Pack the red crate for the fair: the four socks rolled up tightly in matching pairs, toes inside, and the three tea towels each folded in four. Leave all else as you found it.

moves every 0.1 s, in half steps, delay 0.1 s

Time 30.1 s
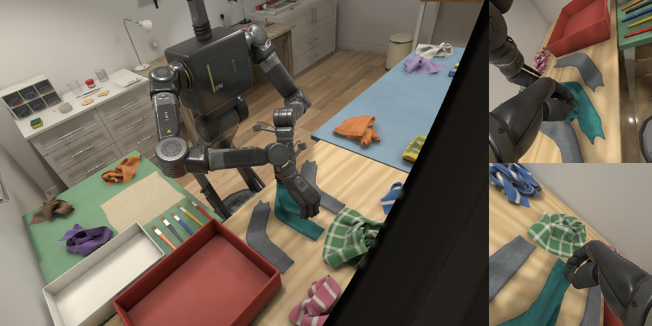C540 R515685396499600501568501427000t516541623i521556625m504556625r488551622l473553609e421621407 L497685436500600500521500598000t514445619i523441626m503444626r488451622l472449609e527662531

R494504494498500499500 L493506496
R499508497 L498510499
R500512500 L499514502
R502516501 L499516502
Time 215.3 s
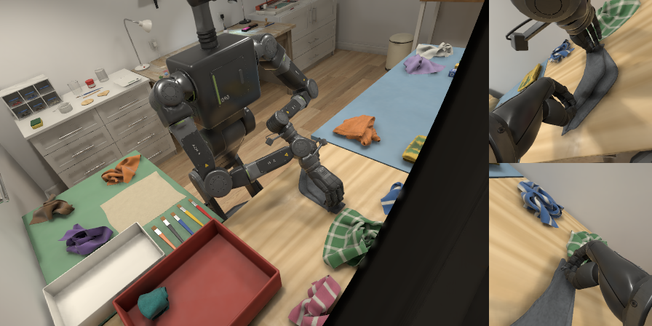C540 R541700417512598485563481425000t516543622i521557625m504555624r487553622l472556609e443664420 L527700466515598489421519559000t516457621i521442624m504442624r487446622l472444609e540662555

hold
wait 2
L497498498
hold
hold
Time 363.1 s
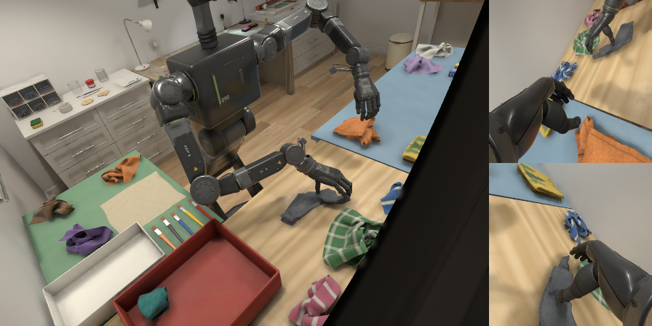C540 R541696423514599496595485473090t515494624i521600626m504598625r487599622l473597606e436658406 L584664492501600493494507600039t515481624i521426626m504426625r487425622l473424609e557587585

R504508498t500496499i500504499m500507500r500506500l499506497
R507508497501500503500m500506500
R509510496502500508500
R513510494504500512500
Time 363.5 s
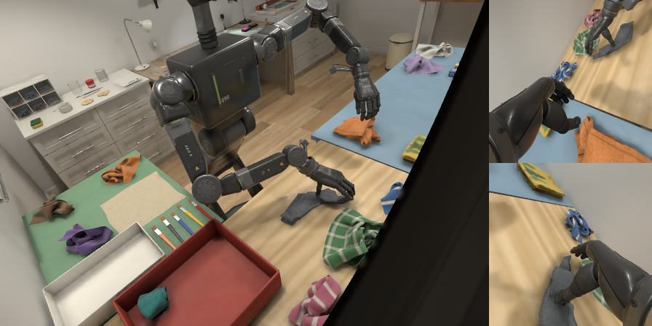C540 R543698423513599496595487473096t515489623i521604625m504605625r487606622l472604603e437658407 L584664492501600493494507600039t515481624i521426626m504426625r487425622l473424609e557587585

R512508496505500515500
R510508495504500516500
R507508497505500519500e538478499
R507508497506500520500
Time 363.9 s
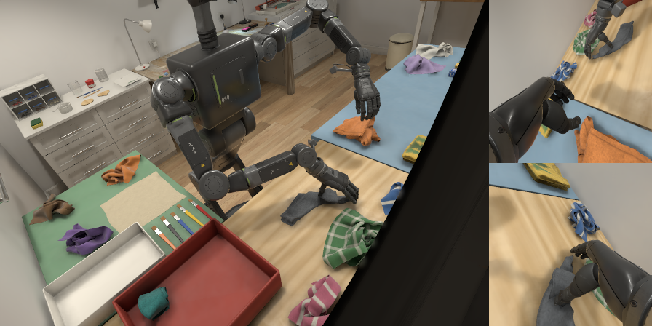C540 R545700422501600499596499473096t515489623i521605625m504605625r487606622l471604602e443655407 L585664492501600493494507600039t515481624i521426626m504426625r487425622l473424609e557587585

R505508499506500520500i500499500
R501506498504500516500t501501500r500495500l501496502
R496502500502500508500t501506502i500497501m500498500r500494500l501495503
R490504501t500513503i500492502m501494500r500492500l501494503
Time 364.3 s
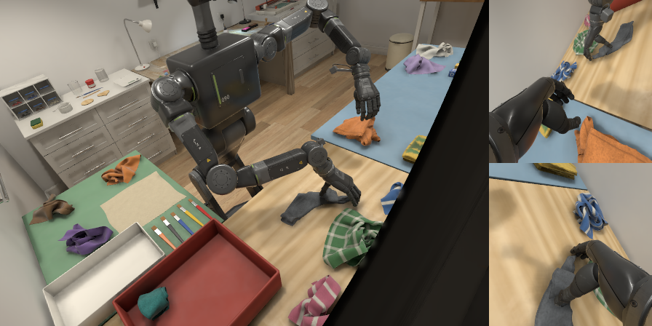C540 R546701422489599503596512473096t515490624i521604625m504605625r487603622l472602604e451651408 L585664492501600493494507600039t515481624i521426626m504426625r487425622l473424609e557587585

R490504501501500503500t500517504i500490503m501492501l500496502
R488500500499500497500
R487496502497500486500t500509501i500495501m500494501r500498500
R487492502494500480500t500501500i500499500m500498500
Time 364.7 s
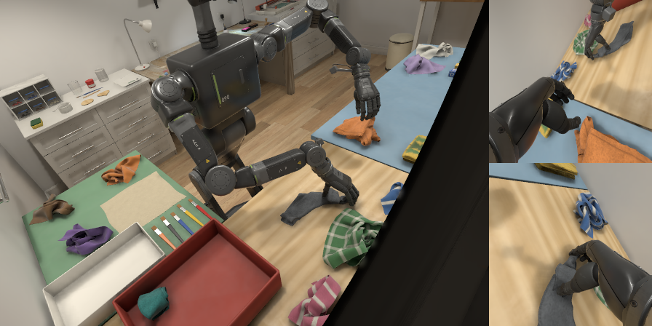C540 R544701422490600502596510473076t515506627i521595627m504599626r487597622l472597606e450651407 L585665492501600493494507600039t515481624i521426626m504426625r487425622l473424609e557587585

R489486503493500477500t500501500i500499500
R489488503495500478500t500499500i500501499r500499500l500499501
R489490503495500478500t500491497i500503498m500496500r500498500
R489490503495500478500t500492497i500498498r500496500l500498501
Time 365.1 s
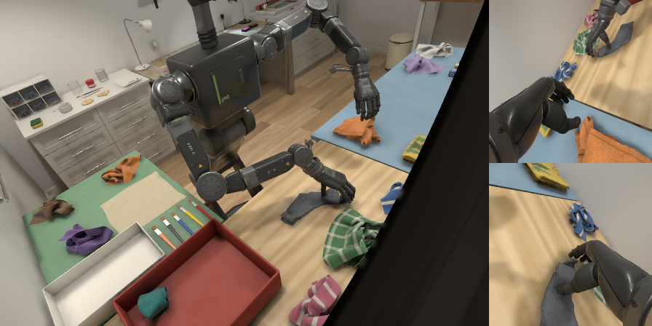C540 R543699423507600497596493473073t515507627i521593627m504598626r487596622l472597606e441655406 L584664492501600493494507600039t515481624i521426626m504426625r487425622l473424609e557587585

R489492503494500480500t500492498i500501499m500495500r500496500l500497501
R489492503495500481500t500500499i500498500m500495500r500495500l500496502
R487494502496500484500t500503500i500497500m500495500
R487496502497500486500t500508500i500497500m500495500r500495500l500496501
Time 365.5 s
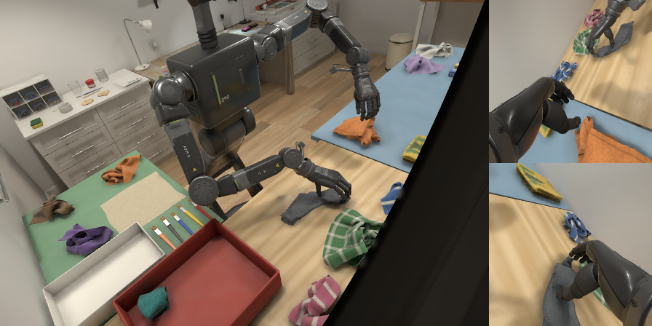C540 R541698423521598493594478473077t515500625i521593626m504591626r487590622l472592608e434659407 L584664492501600493494507600039t515481624i521426626m504426625r487425622l473424609e557587585

R490498501497500486500t500503500i500497500m500496500r500497500l500497501
R492498502497500489500t500503500i500497500
Rt500503500
Ri500497500
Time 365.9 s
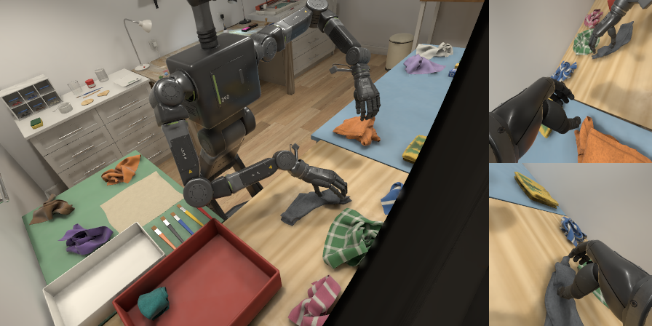C540 R540697424529595491592469474068t515505625i521588626m504587626r487587622l472589609e428661409 L584664492501600493494507600039t515481624i521426626m504426625r487425622l473424609e557587585

Rt500501500i500501500m500498500r500496500l500496500
Rt500499500m500499500r500499500l500497500
R500498500t500498500m500502500r500503500l500502499
R503498502501500503500l501504500
R507498504501500505500t500496500i500502500m500505500r500506500l501505499
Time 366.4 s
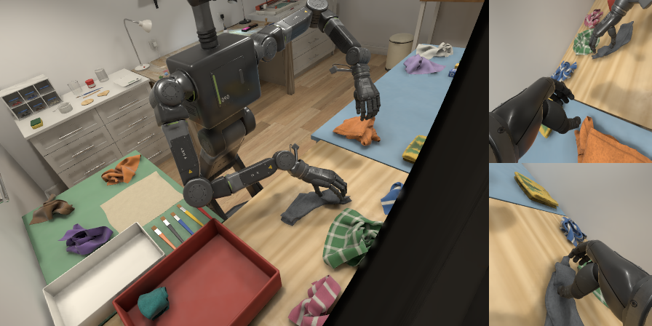C540 R540697424529595491592469474066t515506625i521589626m504586626r487586622l472586609e428662409 L584664492501600493494507600039t515481624i521426626m504426625r487425622l473424609e557587585

R508498502501500505500
R505500499502500504500t500496500i500504500m500505500r500504500l499505498
R505498496502500504500t500496500i500504500r500503500
R505498496502500504500t500496500i500505500m500505500r500504500l499504499
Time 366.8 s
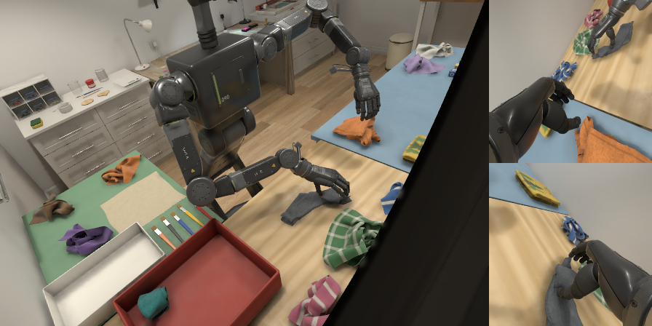C540 R542697424526596492593473474073t515502625i521591626m504591626r487592622l473591608e431661409 L585664492501600493494507600039t515481624i521426626m504426625r487425622l473424609e557587585

R507500497502500508500t500496500r500504500l500502499
R507502497503500511500t500496500i500504500m500505500r500505500l500503499
R508500498503500511500t500496500i500503500r500504500l500504498e527486490
R508502498503500511500t500496500i500504500m500504500r500504500l500504498
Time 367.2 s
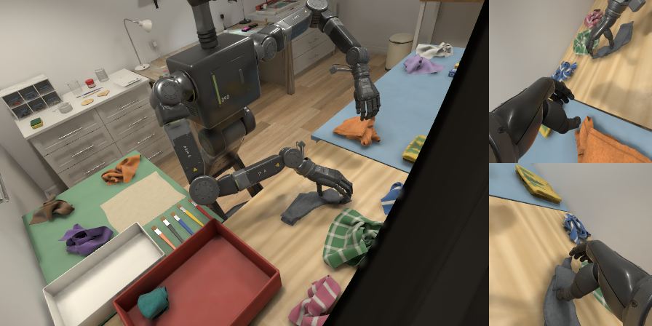C540 R543698424520598494594479473084t515497625i521596626m504596626r487597622l472596607e435659408 L584664492501600493494507600039t515481624i521426626m504426625r487425622l473424609e557587585

R508504495504500512500t500496500i500504500m500504500r500504500l500503498
R507502497504500512500
R507504497504500516500
R507506497505500519500t500497499i500503499m500504499r500503500l499506497
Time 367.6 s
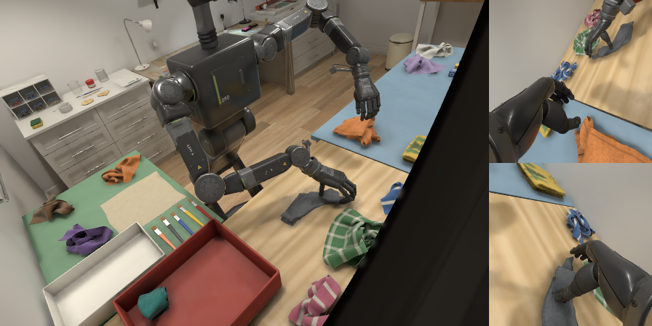C540 R545699423512599496595488473094t515493624i521602626m504601626r487602622l473597606e440656407 L584664492501600493494507600039t515481624i521426626m504426625r487425622l473424609e557587585

R508508495506500520500
R507508497506500520500i500503499
R505508499505500519500
R504508498505500519500t500501500i500499500m500498500r500499500l500499500
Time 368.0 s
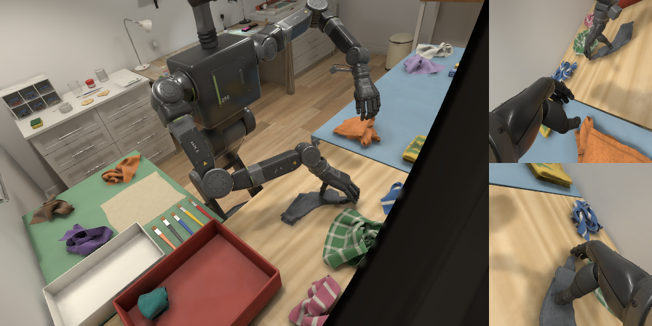C540 R546701423497600501596503473096t515490624i521603625m504605625r487605622l472603603e447653407 L585664492501600493494507600039t515481624i521426626m504426625r487425622l473424609e557587585

R498504499
R493502500501500505500t500503501i500499500m500496501r500498500l500498501
R489504503t500506501i500503499m500497501r500494500l500498501
R489504503502500504500t501510502i500501499m500495501
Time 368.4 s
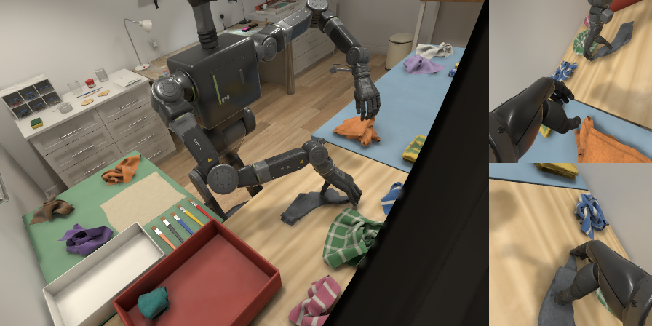C540 R546701423488599503596512473095t515491624i521598626m504605624r487603622l472599605e451651408 L585664492501600493494507600039t515481624i521426626m504426625r487425622l473424609e557587585

R489504503t501514502i500499500m500494501
R490504501501500505500t500508501i499500500m500494501
R490506501t500509501i500499500m500494501r500499500l500501500
R489506503t500502500i500503499r500498500
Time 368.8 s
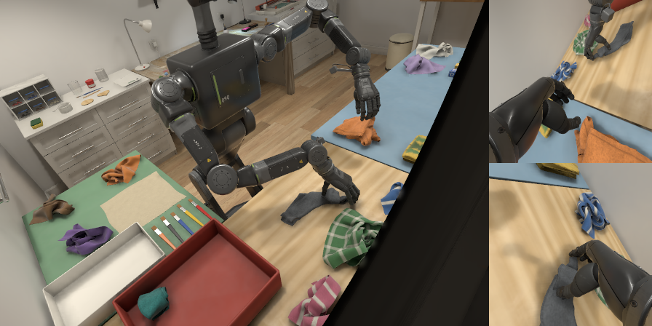C540 R545701423487599503595513473080t515504626i521595627m504603625r487598622l473597606e451651408 L584664492501600493494507600039t515481624i521426626m504426625r487425622l473424609e557587585

R487506502501502505500t500505500i500499500m500494501
R487506502t500499500i500503499m500495501l500499500
R488506500t500504500i500501500m500494501r500499500
R488506500t500505500i500501500m500494501r500499500l500499501
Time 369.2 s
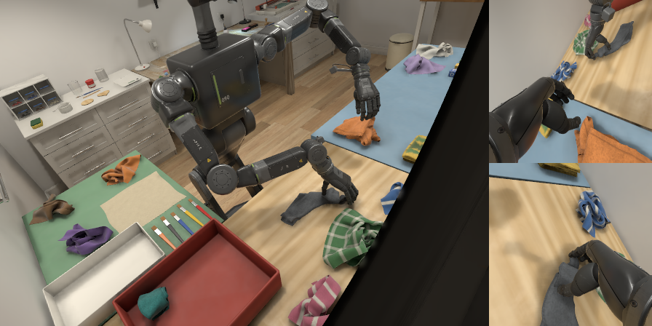C540 R544701424486599503595515473074t515508626i520592628m504601625r487596622l473597606e451651408 L584664492501600493494507600039t515481624i521426626m504426625r487425622l473424609e557587585

hold
Rm500495501r500499500
R490502501499500495500t500503499i500498499m500495500r500498500l500499501
R489500503497500486500t500497499i500501499m500496500
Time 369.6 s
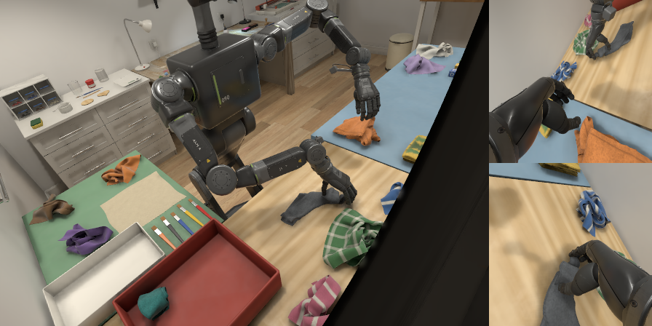C540 R543701424486599503595515473069t515512626i520593628m504599625r487595622l472596607e450651407 L584664492501600493494507600039t515481624i521426626m504426625r487425622l473424609e557587585

R490496501496500484500t500502499i500498499m500496500r500497500l500497501
R490490501495500481500t500506499i500495499m500494500r500494500l500495502
R490490501495500481500m500494500
R491492504495500481500t500496500i501504499l500496501
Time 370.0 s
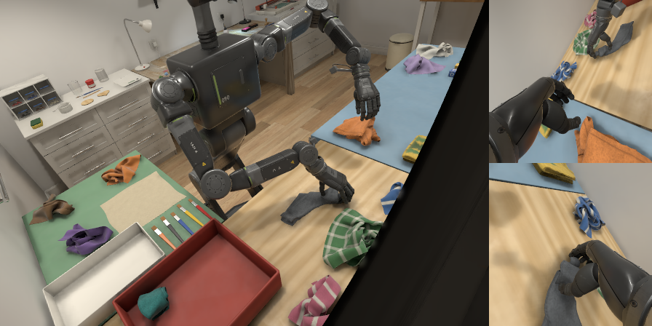C540 R542700424497600500596503473062t515514625i520590627m504592625r487592622l473591609e444654407 L584664492501600493494507600039t515481624i521426626m504426625r487425622l473424609e557587585

R491494504495500481500t500493500i501501499m500495500r500495500l500496500
R490494501494500483500t500496500i500496499m500495500
R490494501494500483500i500491499m500495500r500495500l500497500
R490494501496500484500i500496500m500495500r500496500
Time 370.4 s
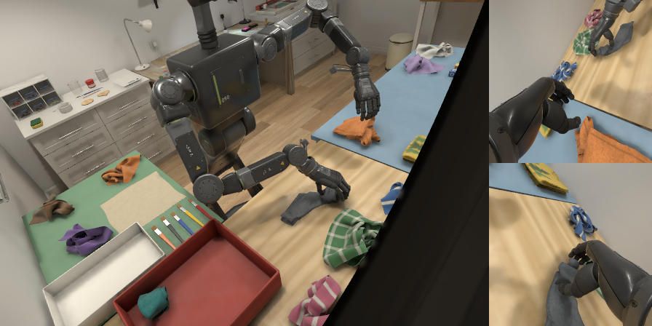C540 R541699425510599496596489473060t515512625i521588626m504586625r487585622l473585609e437658407 L584664492501600493494507600039t515481624i521426626m504426625r487425622l473424609e557587585

Rt500499500m500499500r500496500l500497500e485502498
R497498501t500505499i500498500m500499500r500495500l500496500
Rt499500500i500497500m500499500r500499500l499500500
R498500499500500500500t500504500i500498500m500498500r500497500l500498500
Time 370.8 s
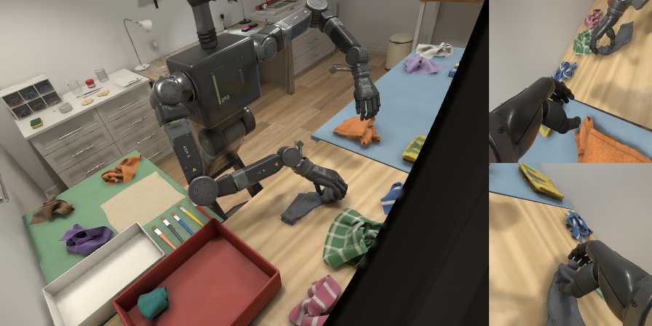C540 R540698425518598494594481473055t515513625i521584626m504583625r487581622l473582609e434659406 L584664492501600493494507600039t515481624i521426626m504426625r487425622l473424609e557587585

Rt500498500i500499500r500502500l500502500
hold
R498498499499500497500
R495496497497500489500
R489494496494500480500t500502500i500498500m500498500r500498500l500499500
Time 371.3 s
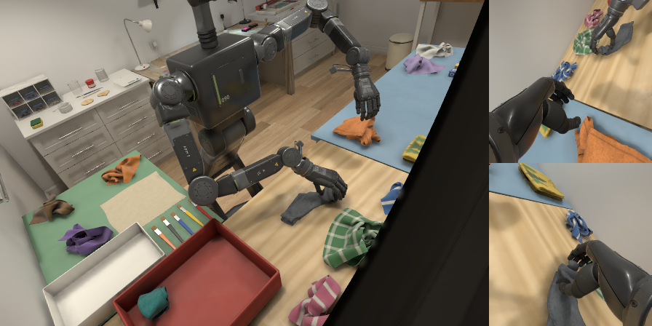C540 R540698425518598494594481473053t515513624i521581625m504581625r487581622l473583609e433659407 L584664492501600493494507600039t515481624i521426626m504426625r487425622l473424609e557587585

R486494496492500474500t500503500m500499500r500494500l500494500
R486494501493500473500t500508500i500496500m500498500
R486494503493500473500t500501500i500499500r500498500l500498500
R486494503493500473500t500505500i500497500m500497500r500497500l500497500
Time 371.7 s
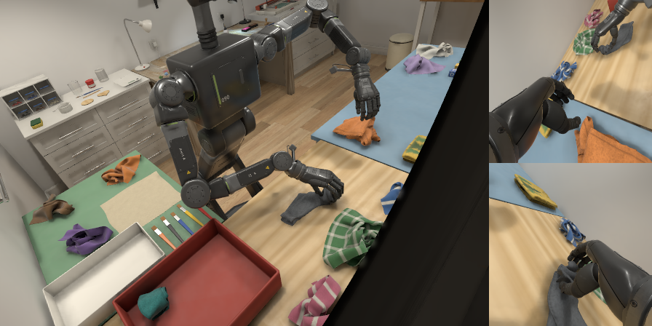C540 R538697424534593489590464474048t515516624i521579625m504580625r487577622l473579609e425663409 L584664492501600493494507600039t515481624i521426626m504426625r487425622l473424609e557587585

R486498503493500477500t499500500m500498500r500499500l500499500
R486500503494500480500t500501500i500499500m500499500r500497500l500497500
R486500503496500484500t500506499i500496499m500498499r500497500l500497500
R487500502497500489500t500504500i500496500m500496500r500496500
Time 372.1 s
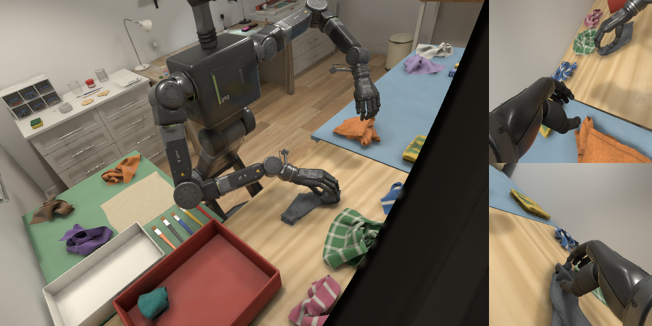C540 R536696425550585485582448477043t515519624i521577625m504577625r487575622l473577609e416668415 L584664492501600493494507600039t515481624i521426626m504426625r487425622l473424609e557587585

R487502502498500492500i500495500m500495500l500497500
R487502502t500502501i500496501r500496500l500496500
R490502501502500504500t500503500i500496500m500495500
R493502500504500512500i500496500m500495500
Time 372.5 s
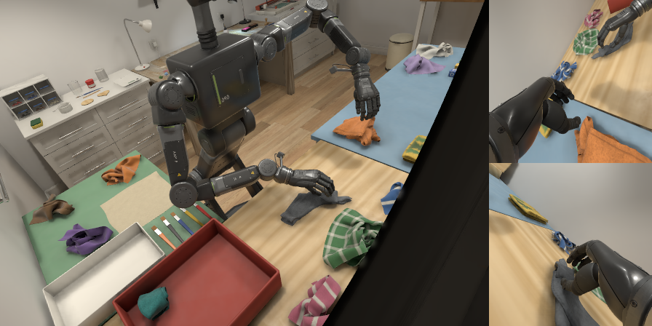C540 R534697426555582484578442478034t515523624i521572625m504573625r487570622l472573610e411670419 L584664492501600493494507600039t515481624i521426626m504426625r487425622l473424609e557587585

R497504498505500519500t500504499m500498500r500496500l500496500
R499502497505500522500t500501500m500499500r500500499l500499500e529478464
R501502498505500522500t500502500i500498500r500497500l500496500
R501500498506500520500t500507499i500496499m500498500r500497500l500497500
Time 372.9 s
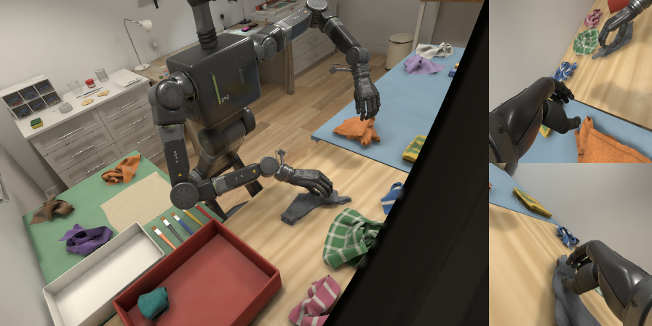C540 R533698426545588486585453476027t515527624i521568625m504569625r487566622l472569610e415666413 L584664492501600493494507600039t515481624i521426626m504426625r487425622l473424609e557587585

R500500500505498515500t500499500i500501500m500499500r500501500l500502500
R500498500i500501500r500503500
hold
hold
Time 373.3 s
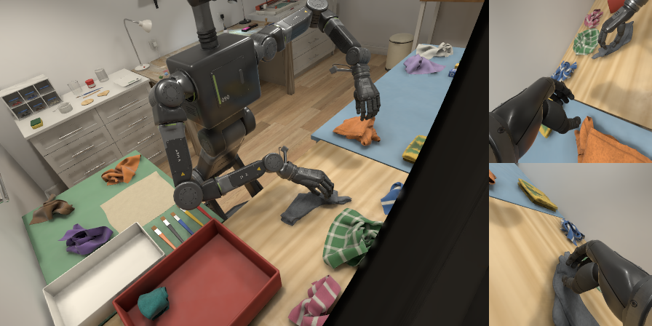C540 R533698426536593489589463475024t515528624i521567625m504568625r487567621l472569610e419664410 L585664492501600493494507600039t515481624i521426626m504426625r487425622l473424609e557587585

hold
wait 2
R500498496
hold
hold
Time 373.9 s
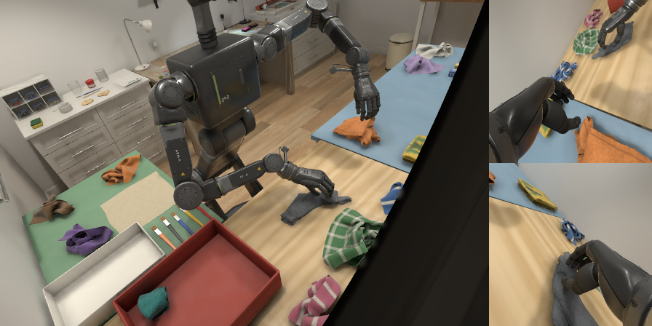C540 R533698426536593489589463475026t515526624i521567625m504568625r487568622l472570610e419664409 L584664492501600493494507600039t515481624i521426626m504426625r487425622l473424609e557587585

hold
R492496502499502497500r500496500l500496500
R486494503t500505500i500498500m500499500r500494500l500494500
R485496502t500501500m500498500r500498500l500498500
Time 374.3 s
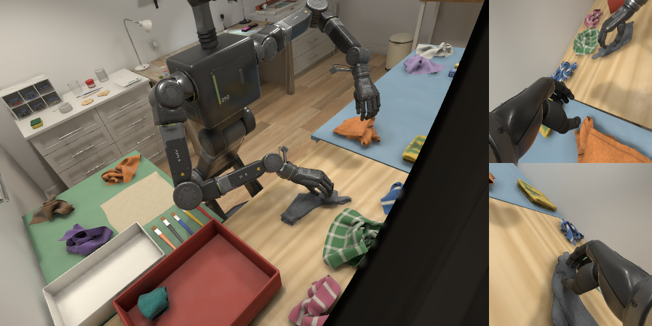C540 R532698426537592489589462475027t515526624i521567625m504568625r487567622l472569610e418664410 L584664492501600493494507600039t515481624i521426626m504426625r487425622l473424609e557587585

R485498502501500503500t500502500i500499500m500499500r500497500l500497500
R486502503502500508500t500506498i500496499m500497499r500497500l500497500
R489504503505500515500t500503500i500496500m500496500r500498500l500498500
R490504501506500517500t500503500i500499500m500499500r500498500l500498500
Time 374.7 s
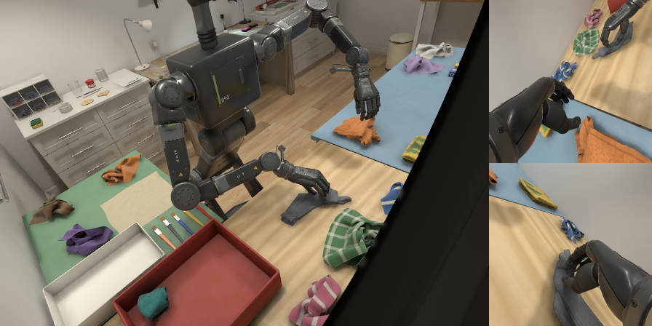C540 R529698427533594490590465474019t515531623i521564625m504565625r487562622l472564610e417664410 L584664492501600493494507600039t515481624i521426626m504426625r487425622l473424609e557587585

R493504500506498520500t500506499i500497500m500499500
R496508500507498523500t500498500i500501500r500501500l501500500
R499510497507500523500t500502500i500498500m500498500r500497500l500497500
R501508498504500516500t500497501i500500501r500501500l500501500
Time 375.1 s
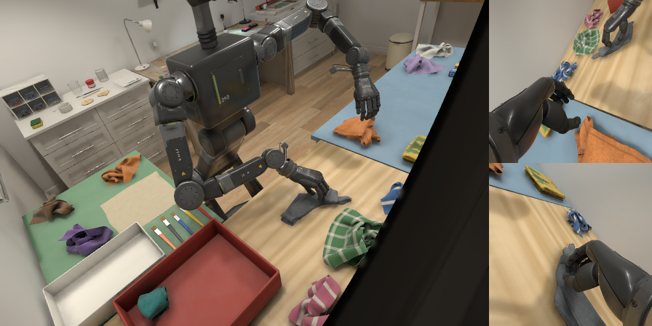C540 R527700427518598495594481473014t515534623i521562625m504564625r487562622l472563610e421661407 L584664492501600493494507600039t515481624i521426626m504426625r487425622l473424609e557587585

R504504498503500511500i500501500m500501500r500499500l500500499e524490491
R505502496t500497500r500502500l500502500
R507500497501500505500t500496501i500503500r500503500l500503500
R507498497t500493500i500506500m500505500r500508500l500508500
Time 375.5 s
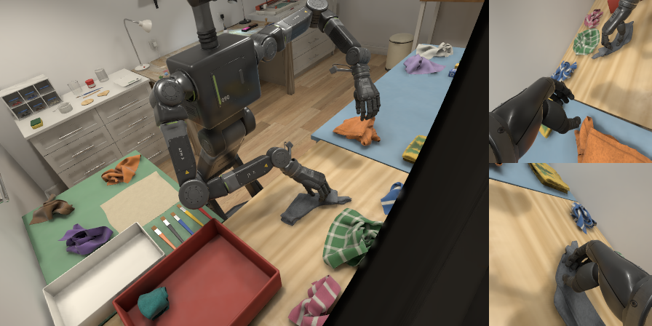C540 R528701427511599496596488473017t515532624i521563625m504564625r487561622l472564609e425660405 L584664492501600493494507600039t515481624i521426626m504426625r487425622l473424609e557587585

R507498497501500503500t500495501i500504501m500503501r500506500l500506500
R505500496t500492500i500506500m500506501r500507500l500507500
R505500496t500495500i500502500m500502500r500502500l500502500
R504498498502500501500t500490500i500506500m500507500r500506500l500506500
